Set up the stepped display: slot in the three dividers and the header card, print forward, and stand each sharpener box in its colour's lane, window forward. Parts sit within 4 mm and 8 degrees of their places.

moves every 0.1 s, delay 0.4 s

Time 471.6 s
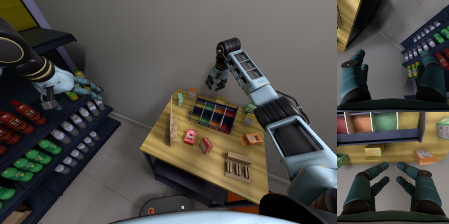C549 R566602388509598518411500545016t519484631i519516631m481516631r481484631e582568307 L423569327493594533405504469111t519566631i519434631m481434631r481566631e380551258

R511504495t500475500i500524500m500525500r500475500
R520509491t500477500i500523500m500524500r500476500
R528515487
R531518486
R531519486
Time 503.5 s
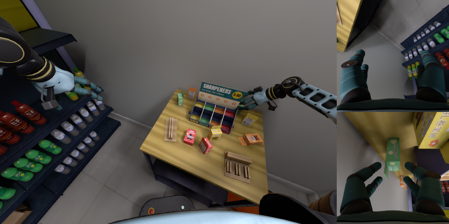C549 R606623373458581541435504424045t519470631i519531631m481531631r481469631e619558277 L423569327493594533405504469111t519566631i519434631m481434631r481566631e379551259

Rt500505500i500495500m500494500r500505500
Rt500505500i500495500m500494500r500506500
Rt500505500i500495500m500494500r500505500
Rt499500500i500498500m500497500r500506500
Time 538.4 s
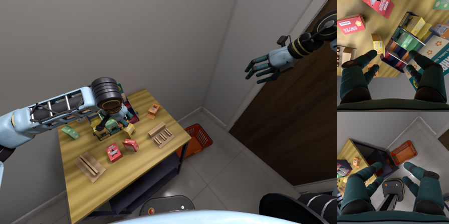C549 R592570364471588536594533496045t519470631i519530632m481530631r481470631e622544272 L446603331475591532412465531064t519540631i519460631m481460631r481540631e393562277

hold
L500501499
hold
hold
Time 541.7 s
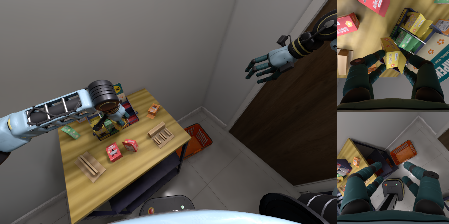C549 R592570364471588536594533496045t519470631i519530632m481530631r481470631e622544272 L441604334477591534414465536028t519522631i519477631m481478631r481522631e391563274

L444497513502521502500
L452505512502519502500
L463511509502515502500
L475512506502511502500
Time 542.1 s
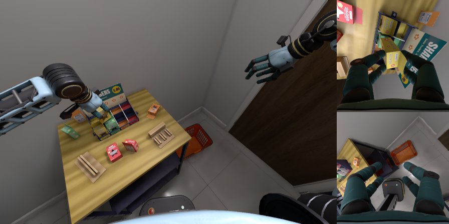C549 R592570364471588536594533496045t519470631i519530632m481530631r481470631e622544272 L421593338485591539425464556028t519522631i519477631m481478631r481522631e380556259

L486511503502507501500
L494507501
hold
hold
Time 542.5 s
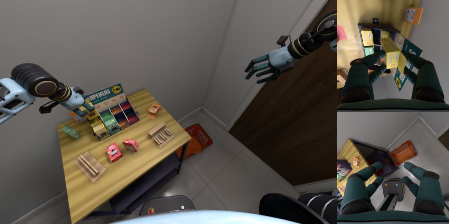C549 R592570364471588536594533496045t519470631i519530632m481530631r481470631e623544272 L408596341491590543438462568028t519522631i519477631m481478631r481522631e377555250

hold
hold
L501500499
L501501498500500501500
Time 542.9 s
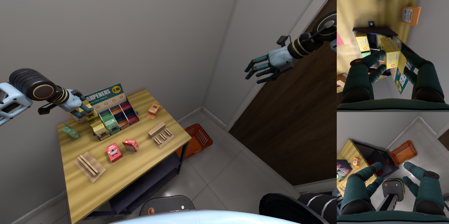C549 R592570364471588536594533496045t519470631i519530632m481530631r481470631e622544272 L406598342493589544440461570028t519522631i519477631m481478631r481522631e376556249

L502505498501501501500
L502508498
L502513498
L502517499
L501519499500500501500
L500518499
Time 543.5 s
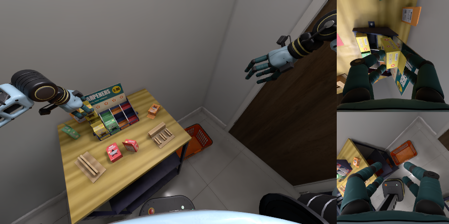C549 R592570364471588536594533496045t519470631i519530632m481530631r481470631e622544272 L407599342492589545441460570028t519522631i519477631m481478631r481522631e376556249

L499515499
L499513499
L500510499
L500506499
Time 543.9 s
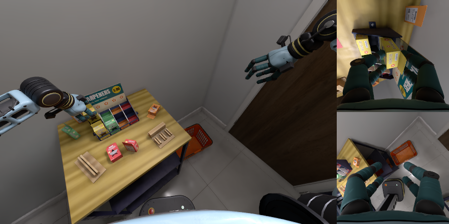C549 R592570364471588536594533496045t519470631i519530632m481530631r481470631e622544272 L407604342492589545441460570028t519522631i519477631m481478631r481522631e376557249

L500503499
hold
hold
hold
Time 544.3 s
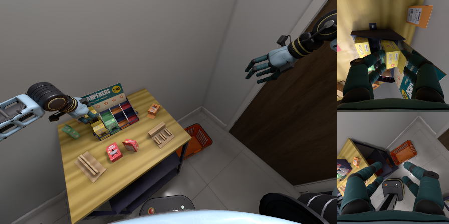C549 R592570364471588536594533496045t519470631i519530632m481530631r481470631e622544272 L407609342491589545441459570028t519522631i519477631m481478631r481522631e377558249

Lt500499500i500502500m500502500r500498500
Lt499500500i500499500m500501500r500499500
Lt500502500i500498500m500498500r500502500
Lt500504500i500496500m500496500r500504500
Lt500507500i500493500m500492500r500508500
Lt500506500i500495500m500494500r500506500
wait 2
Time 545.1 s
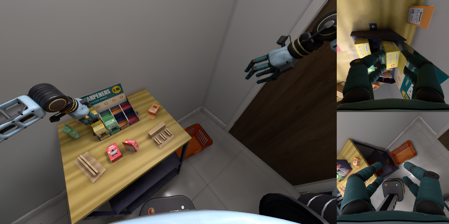C549 R592570364471588536594533496045t519470631i519530632m481530631r481470631e622544272 L407609342491589545441459570031t518523631i519476631m481476631r481523631e377558249

L499499499
L499497499
L500494498
L500490498
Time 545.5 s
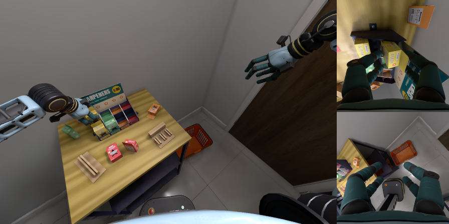C549 R592570364471588536594533496045t519470631i519530632m481530631r481470631e622544272 L407609342491589545441459570043t518530631i519470631m481470631r481530631e377558249

L500485497
L500479496e499491500
L501477495
L501479495
L501484494
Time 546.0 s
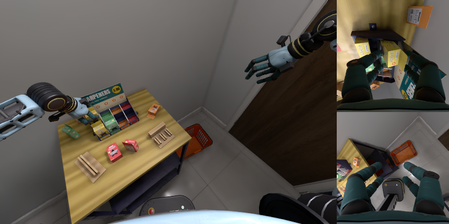C549 R592570364471588536594533496045t519470631i519530632m481530631r481470631e622544272 L407608342491589545441459570043t518530631i519470631m481470631r481530631e377558249

L500489495
L500495495
L500500496
hold
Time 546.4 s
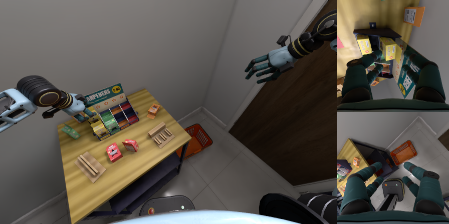C549 R592570364471588536594533496045t519470631i519530632m481530631r481470631e622544272 L407600340491589545441459570043t518530631i519470631m481470631r481530631e376555248

L500502498
L500501499
hold
hold
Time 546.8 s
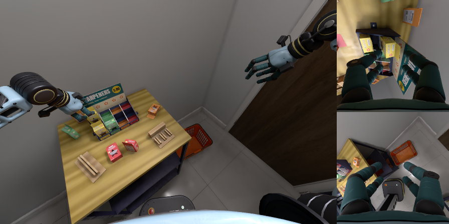C549 R592570364471588536594533496045t519470631i519530632m481530631r481470631e622544272 L408598339491589545441459570043t518530631i519470631m481470631r481530631e376554247

L500497498500499499500t500506500i500494500m500494500r500506500
L501494496499498498500t500513500i500487500m500488500r500513500
L503491493496494495500
L506491490493491492500
L509493486490486489500
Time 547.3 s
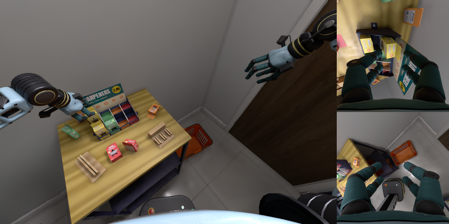C549 R592570364471588536594533496045t519470631i519530632m481530631r481470631e622544272 L408599339491589545441459570043t518530631i519470631m481470631r481530631e376555247

L511497482487482486500r500501500
L513503479484477484500
L515509477481475483500
L516513477480473484500
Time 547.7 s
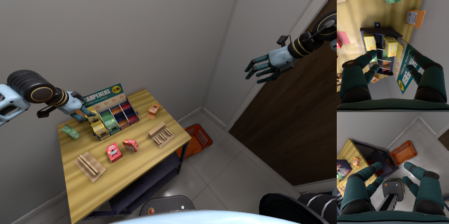C549 R592569364471588536594533496045t519470631i519530632m481530631r481470631e622544272 L409597337494591540434466567067t518542631i519458632m481459631r481542631e376554248

L517516477478472485500
L517518478477472487500
L517520479476472488500
L517521479476472490500
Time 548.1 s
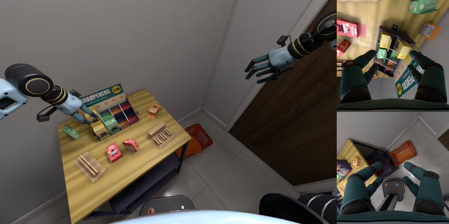C549 R592570364471588536594533496045t519470631i519530632m481530631r481470631e622544272 L413598330503597522415491552068t518543631i519458631m481458631r481542631e377555251

L517521480475472492500
L517521480474472493500
L517521481473473495500
L518522482473474496500
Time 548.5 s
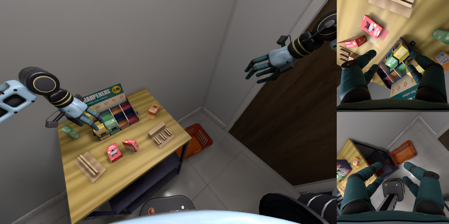C549 R592570364471588536594533496045t519470631i519530632m481530631r481470631e622544272 L419604323514599500403514521069t518543631i519458631m481458631r481542631e378557255

L518523483472474498500
L517524484472475500500e511512517
L516524485472477501500
L513522488475480502500
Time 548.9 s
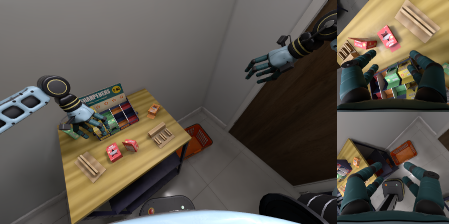C549 R592570364471588536594533496045t519470631i519530632m481530631r481470631e622544272 L425610317524595480403523489069t518543631i519458631m481458631r481542631e380560258

L510520491478484502500
L506515494484488502500
L504511496490492501500
L502506497495496501500
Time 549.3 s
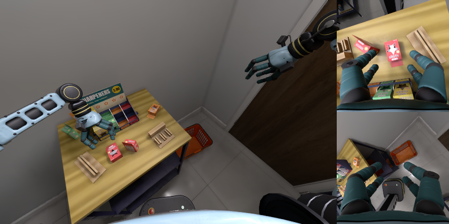C549 R592570364471588536594533496045t519470631i519530632m481530631r481470631e622544272 L431619311536583457413513452069t518543631i519458631m481458631r481542631e384565264

hold
hold
hold
L500503499t500495500i500504500m500504500r500495500
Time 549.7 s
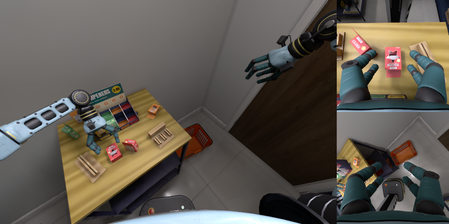C549 R592570364471588536594533496045t519470631i519530632m481530631r481470631e622544272 L434624309541575448420501440069t518543631i519458631m481458631r481542631e386568266

L500507498
L500514498t500495500i500504500m500504500
L500519498i500503500m500503500r500497500
L500522498t500492499i500512498m500512498r500488498
L500521498t501500500i500501500m500501500r500499500
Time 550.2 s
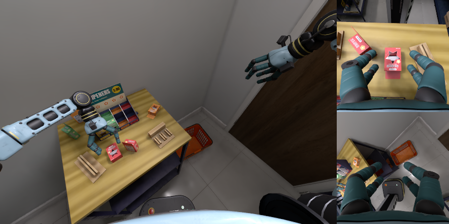C549 R592570364471588536594533496045t519470631i519530632m481530631r481470631e622544272 L434625309541575447421500439065t518540631i519459631m481460631r481540631e387569267

L499516499500499500500t500502500i500499500m500498500
L499511499
L500506499
hold
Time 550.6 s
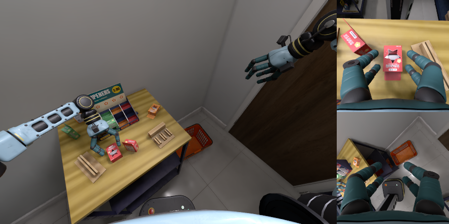C549 R592570364471588536594533496045t519470631i519530632m481530631r481470631e622544272 L434631308541574447421500439051t518534631i519467631m481467631r481533631e388571267

hold
hold
Lt500506500i500493500m500508500r500492500
Lm500507500r500493500
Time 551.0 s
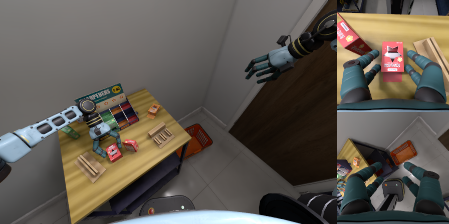C549 R592570364471588536594533496045t519470631i519530632m481530631r481470631e622544272 L434634308541574447421500439057t518537631i519464631m481464631r481536631e388572267

Li500495500m500507500r500493500
Lm500506500r500494500
Lm500506501
hold
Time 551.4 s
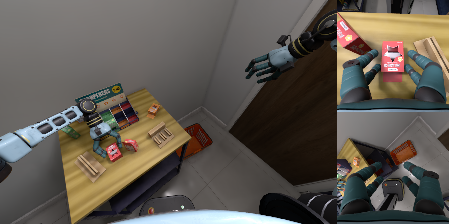C549 R592570364471588536594533496045t519470631i519530632m481530631r481470631e622544272 L434635308541574447421500439066t518541631i519459631m481468631r481532631e388572267

hold
hold
Lr500494500
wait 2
L499497499
L500492499501500501500
L500484501504500503500
L500476504508500506500
L500468509514500510500
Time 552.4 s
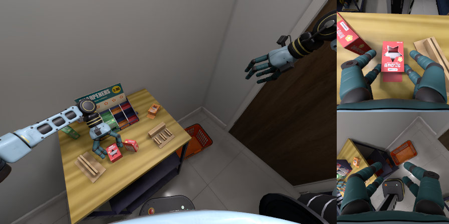C549 R592570364471588536594533496045t519470631i519530632m481530631r481470631e622544272 L434634308541574447421500438069t518543631i519458631m481469633r481531632e388572267

L501464516520501514500e491478496
L504463524525501518500e493476499
L506464531529501521500
L510468536531500523500
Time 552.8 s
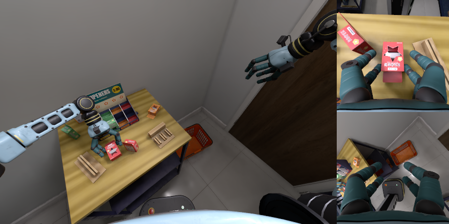C549 R592570364471588536594533496045t519470631i519530632m481530631r481470631e622544272 L434629309538579451421500438069t518543631i519458631m481469633r481530633e387570266

L513471540533500524500
L516475541534500524500
L518479542534501524500
L521483543534500524500
